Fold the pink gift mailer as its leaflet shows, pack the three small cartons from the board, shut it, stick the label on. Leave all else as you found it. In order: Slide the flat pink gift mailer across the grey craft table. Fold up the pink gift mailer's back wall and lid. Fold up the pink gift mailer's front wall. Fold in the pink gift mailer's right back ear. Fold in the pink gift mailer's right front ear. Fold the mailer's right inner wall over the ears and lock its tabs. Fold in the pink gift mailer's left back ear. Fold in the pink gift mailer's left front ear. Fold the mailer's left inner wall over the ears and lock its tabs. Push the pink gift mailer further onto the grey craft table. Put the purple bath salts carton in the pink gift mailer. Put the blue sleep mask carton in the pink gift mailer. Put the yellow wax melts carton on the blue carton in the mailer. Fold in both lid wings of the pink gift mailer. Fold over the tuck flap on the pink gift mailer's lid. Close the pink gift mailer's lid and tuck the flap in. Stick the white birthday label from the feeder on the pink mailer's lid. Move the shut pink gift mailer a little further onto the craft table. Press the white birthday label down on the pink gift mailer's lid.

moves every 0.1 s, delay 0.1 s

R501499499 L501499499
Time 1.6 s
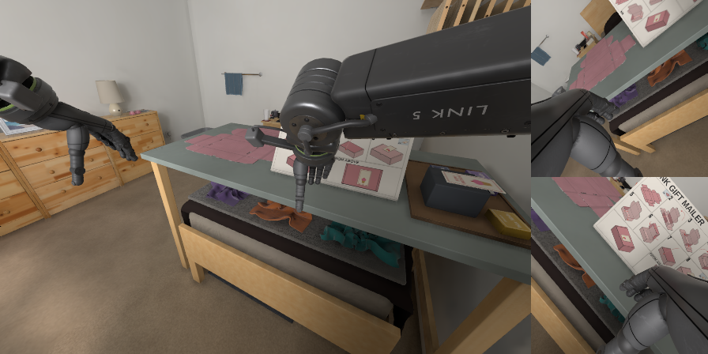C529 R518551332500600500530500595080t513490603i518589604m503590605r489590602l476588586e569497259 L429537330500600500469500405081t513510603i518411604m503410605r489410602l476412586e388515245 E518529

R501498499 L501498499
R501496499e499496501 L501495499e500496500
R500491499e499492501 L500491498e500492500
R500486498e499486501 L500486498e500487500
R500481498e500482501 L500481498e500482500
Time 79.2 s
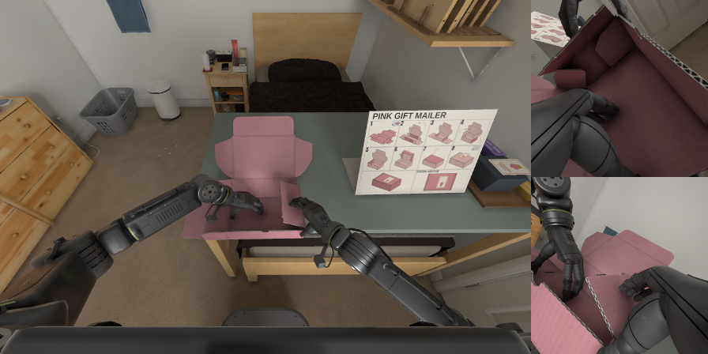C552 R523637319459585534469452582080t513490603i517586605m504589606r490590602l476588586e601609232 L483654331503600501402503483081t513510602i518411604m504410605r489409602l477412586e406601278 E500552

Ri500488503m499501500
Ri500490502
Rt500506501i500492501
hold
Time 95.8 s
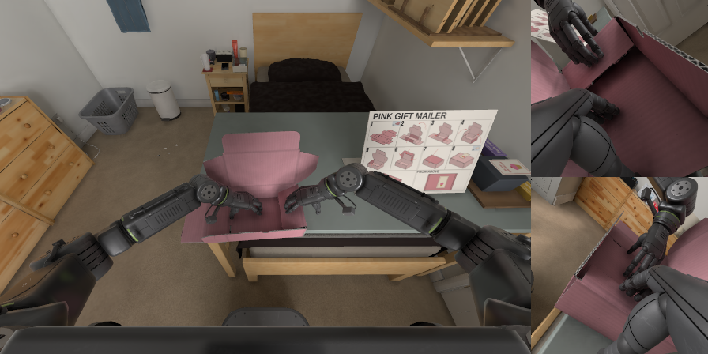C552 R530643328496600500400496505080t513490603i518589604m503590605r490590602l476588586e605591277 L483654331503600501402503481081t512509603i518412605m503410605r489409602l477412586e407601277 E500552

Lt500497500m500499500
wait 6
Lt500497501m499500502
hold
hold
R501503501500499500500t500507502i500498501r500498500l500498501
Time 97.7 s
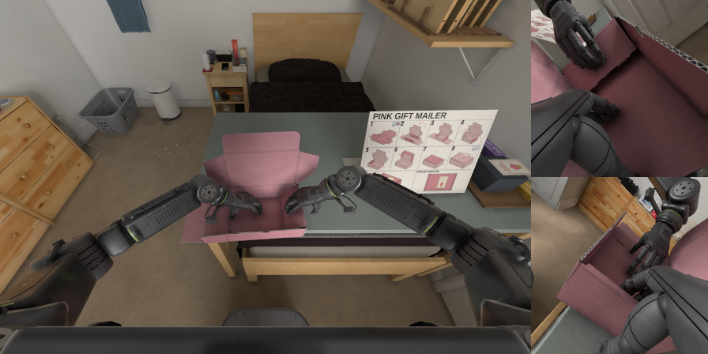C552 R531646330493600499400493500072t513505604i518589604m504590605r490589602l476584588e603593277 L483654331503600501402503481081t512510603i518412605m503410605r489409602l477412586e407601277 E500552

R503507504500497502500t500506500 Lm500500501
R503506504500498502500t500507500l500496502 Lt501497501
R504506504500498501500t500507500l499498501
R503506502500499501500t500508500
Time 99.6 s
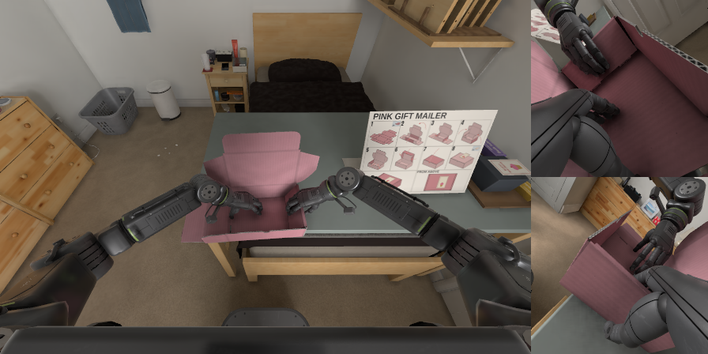C552 R531651332489599500401489496043t513530603i518585606m503587605r490587602l477583588e601595277 L483654331503600501402503481081t513509602i518412605m503410605r489409602l477412586e407601277 E500552

Rt503522488 Lt501497501
Rt502514492i500485499m500493499r500497500 Lm499502501
Rt502514492i500484499m500494499r500497500l500497501
R502501500t502515492i500484499 Lm499502501
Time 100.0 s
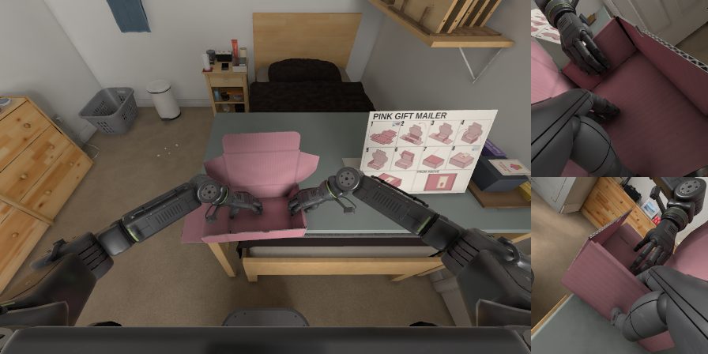C552 R531651332490599500401490495021t515543598i517576607m503577606r490582603l477583588e601595277 L483654331503600501402503481081t513510602i518412605m503410605r489409602l477412586e407601277 E500552

Ri500483499m500494500r500497500
R501500500t502515492r500497500l499495502
R501499500t502516491i499482499m500493500
Rm500493499r500497500 Lt502497501
Rt502517490m500493499l500498501 Lm500502502
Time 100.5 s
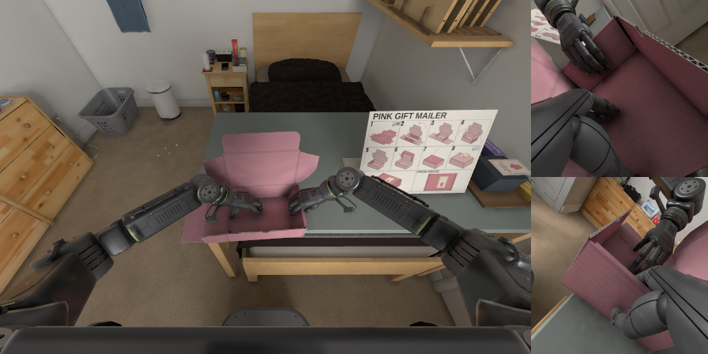C552 R531651332490599500401490496020t514543599i518576606m503577606r490578603l477579590e601595277 L483654331503600501402503481081t513510603i518412605m503410605r489409602l477412586e407601277 E500552

R501499500
Rt502518489i500482498r500497500
R502498500
hold
R502498500t503519488m500493500l500496501
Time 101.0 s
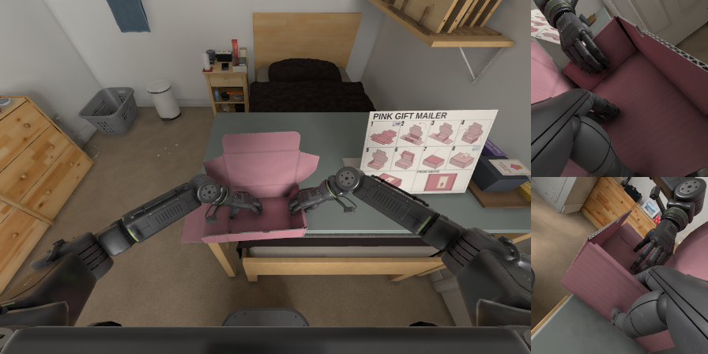C552 R532651332490600500401490495019t514543600i517575606m503576605r490576603l477579590e601595277 L483654331503600501402503481081t513510603i518412605m504410605r489409602l477412586e407601277 E500552

hold
R501497500
R501497500t503520487i500482498m500492499l499500500
hold
Lt501497500
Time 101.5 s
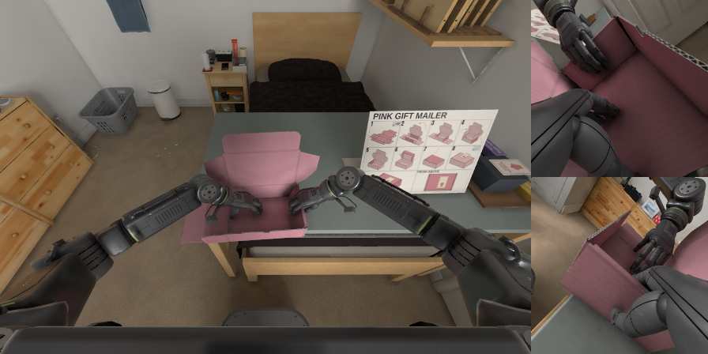C552 R532651331490600499401490496019t514543600i518574606m503575606r490576603l477576591e601594277 L483654331503600501402503481081t513509603i518412605m504410605r489409602l477412586e407601277 E500552

hold
Rt503521487i499482499r500497499l500498501
Lm499503502
hold
Rt504523485r500496500l500499500
hold
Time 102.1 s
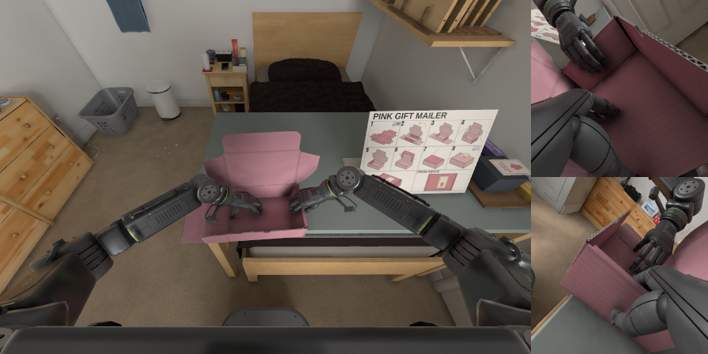C552 R532650331490600499401490496018t514542601i517573606m503574605r490574602l477576591e601594277 L483654331503600501402503481081t513509603i518412605m503409605r489409602l477412586e407601277 E500552

Lm499504502
R500498500
Rt504523484i500483498r500496500 Lm499505501
R500497500 Lt501498501
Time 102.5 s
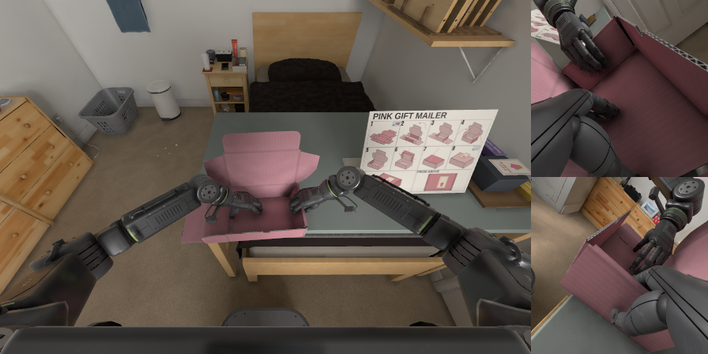C552 R532650332490599499401490496017t514543601i517572606m503573605r490573602l477576591e601594277 L483654331503600501402503481081t513509602i518412605m503409606r489409602l477412586e406601277 E500552

Rt504524484
R499496500m501494499
Rt504524483
R499496499t504525483i500484498
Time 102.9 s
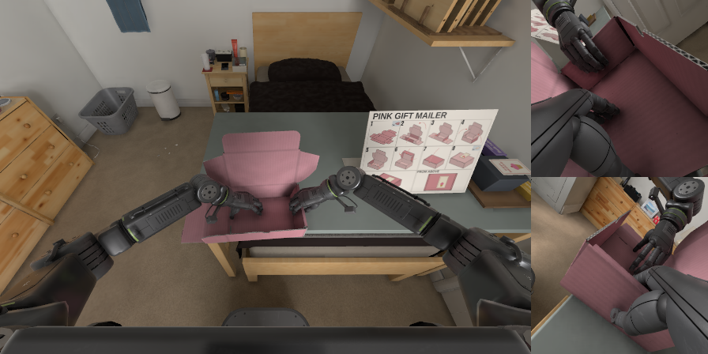C552 R532650331490599499401490496015t514544601i517571606m503572605r490572602l477576591e601594277 L483654331503600501402503481081t513509603i518412605m503410605r489409602l477412586e406601277 E500552

R499496499
R499496500m500495500
Rt504526482i499484498m500494500r500497500
hold
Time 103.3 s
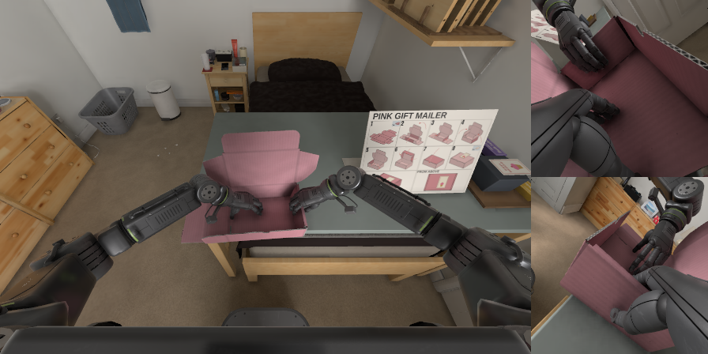C552 R532650331490600499401490496014t514544601i518570606m504571605r490572602l477576591e601594277 L483654331503600501402503481081t513509603i518412605m503410605r489409602l477412586e406601277 E500552

Rt504527481 Lm499504502
R499497500
Ri500485498m500496499
Rt504527480
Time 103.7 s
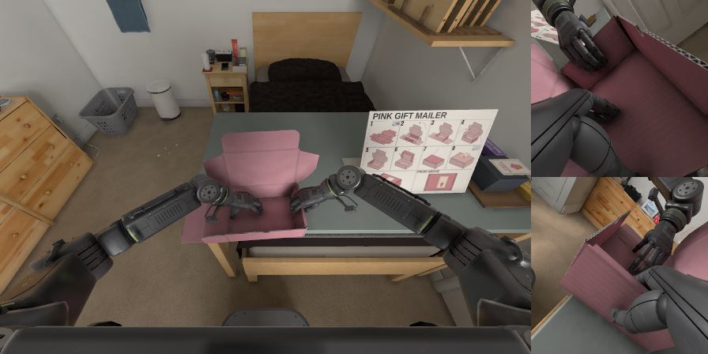C552 R532650331490600499401490496013t514544601i517569606m504570606r490571602l477577591e601594277 L483654331503600501402503481081t513509603i518412605m503410605r489409602l477412586e406601277 E500552

hold
Rr500498500 Lm499505503
hold
R499496500
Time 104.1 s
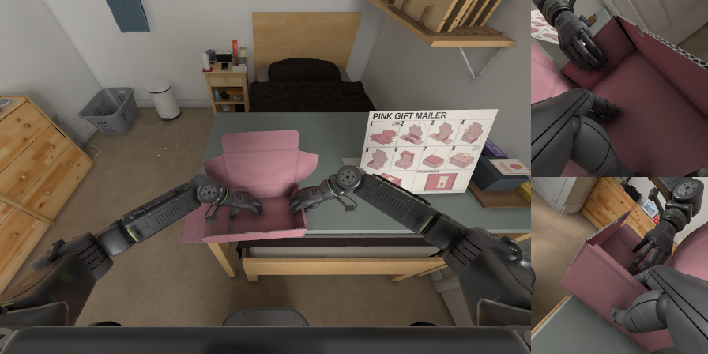C552 R532650331490600499401490496012t514544601i518569606m504570605r490570602l477577591e601594277 L483654331503600501402503481081t513509603i518412605m503410605r489409602l477412586e406601277 E500552

Rr500498500
R499495500
Rt505527479 Lt500497500
hold
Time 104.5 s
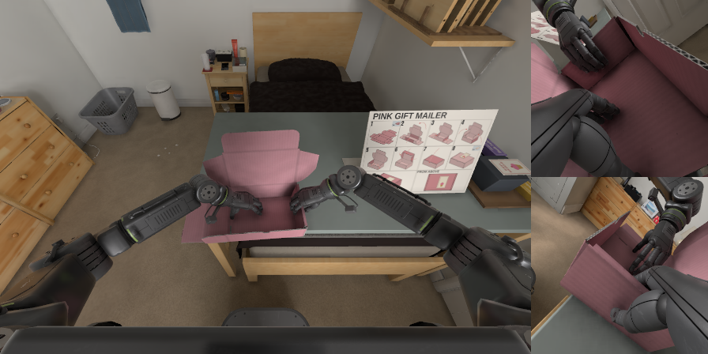C552 R532649331490600499401490496012t514544601i518568606m504570605r490570603l477577591e601594277 L483654331504600501402504481081t513509603i518412605m503410605r489409602l477412586e406601276 E500552

Rt505528479i500486498
Lm500505502
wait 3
Rt505528478
R499496500
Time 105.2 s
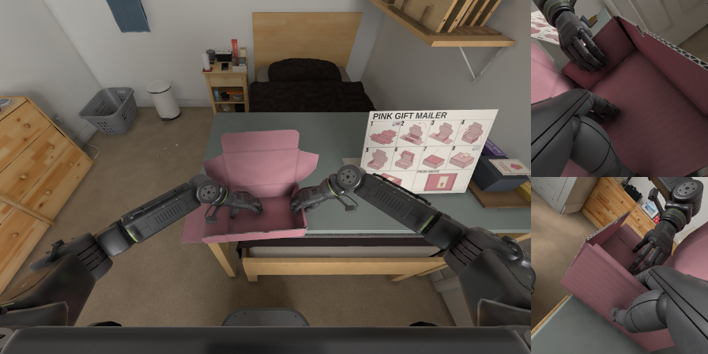C552 R532649331491600499401491495011t514545601i518568606m504570605r490570603l477577590e601594277 L483654331504600501402504481081t513508603i518412605m504410605r489409602l477412586e406601276 E500552

R499495500 Lm499504501
Rm499497500
hold
R499496499
Rm500497500
hold
Rr500498500 Lm499505503
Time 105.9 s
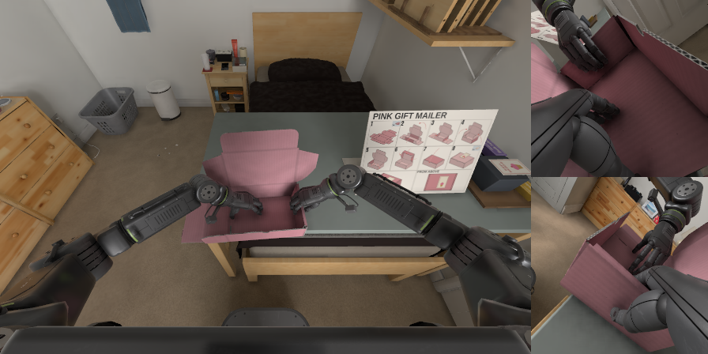C552 R532649331491600499401491495011t514545601i518568606m503570606r490570603l477577590e601594277 L483654331504600501402504481081t513508603i518412605m503410605r489409602l477412586e406601276 E500552

Rt505528477
R499497500
hold
R499496500i499486498
hold
R499495500t505529477
R499495500
Rr500497500
hold
Rt505529476
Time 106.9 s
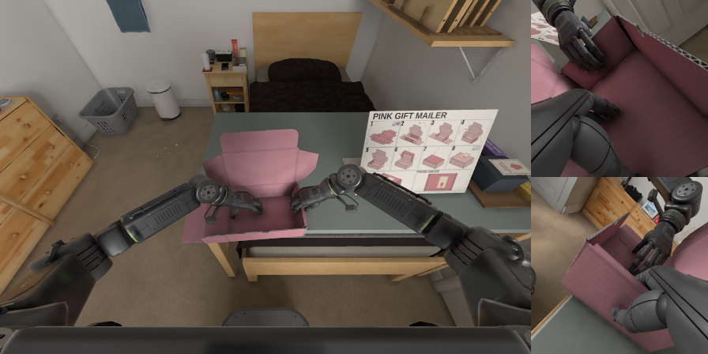C552 R532648331491600499401491495011t514545601i517568606m503569606r490569603l477578590e601593277 L483654331505600502402505481081t513508603i518412605m503410605r489409602l477412586e406601276 E500552

hold
Lm499504503
R499496500l499498501
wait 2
R499495500l500498501
Lm499504502
R499494500t505530475
Ri500487498l500498501
